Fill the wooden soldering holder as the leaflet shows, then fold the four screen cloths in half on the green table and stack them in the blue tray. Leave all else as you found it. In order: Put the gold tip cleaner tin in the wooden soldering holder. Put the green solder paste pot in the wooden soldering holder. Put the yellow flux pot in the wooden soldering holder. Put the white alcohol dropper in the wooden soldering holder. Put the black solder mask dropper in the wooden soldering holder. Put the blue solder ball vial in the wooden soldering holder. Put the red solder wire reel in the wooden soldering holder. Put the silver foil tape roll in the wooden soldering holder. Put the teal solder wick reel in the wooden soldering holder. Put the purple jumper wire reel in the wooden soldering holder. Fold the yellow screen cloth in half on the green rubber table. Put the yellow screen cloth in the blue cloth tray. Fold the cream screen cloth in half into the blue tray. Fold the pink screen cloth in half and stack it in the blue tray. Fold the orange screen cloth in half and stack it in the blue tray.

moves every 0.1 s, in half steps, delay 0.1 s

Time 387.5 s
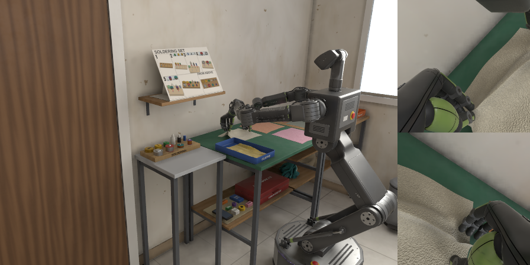C518 R587671800506599490448511585040t514519624i521573625m504575625r487575621l473577609e673603774 L551663767499600501551501414000t517463625i523450626m504454625r488453622l472451609e569612669

R504504498510500507500i501507501
R504504498511500505500
R503504500511500505500i501507500
R503502500509500505500m500501500
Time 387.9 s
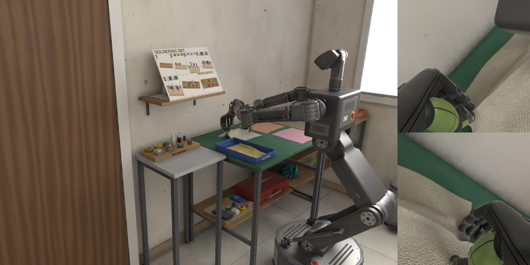C518 R587672799501600500447501585042t514519624i521576626m504576625r487575621l473577609e675603776 L551663767499600501551501414000t517463625i523450626m504454625r488453622l472451609e569612669

R503500500504500504500i500506500
Ri500503500m500500501
Rt501502500i500501500m500500501r500496500l500496500
Rt501508499i500495499m500498499
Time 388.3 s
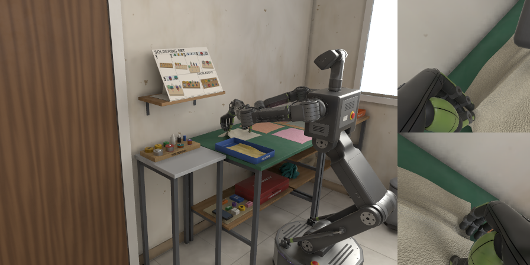C518 R587672800500600501447499585043t515519624i521579626m504575626r487574621l473576609e675603776 L551663767499600501551501414000t517463625i523450626m504454625r488453622l472451609e569612669

Rt501514498i499491499m500497499
Rt501514497i499491499m500496499l500498500
R503498497t500493501i500500501m500500501r500504500l500503500
R503498497
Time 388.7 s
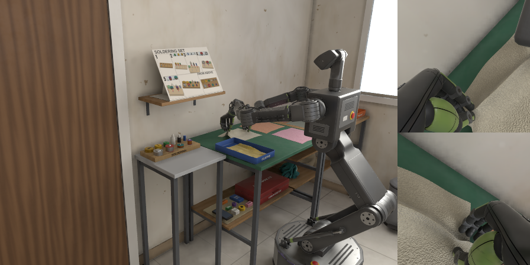C518 R587672800500600501447499585026t516531622i521571625m504573625r487572621l472574609e676603776 L551663767499600501551501414000t517463625i523450626m504454625r488453622l472451609e569612669

Rm500502501
Ri500502500
Rt500505500i500494500m500495500r500496500l500495500
Rt500505500i500494500
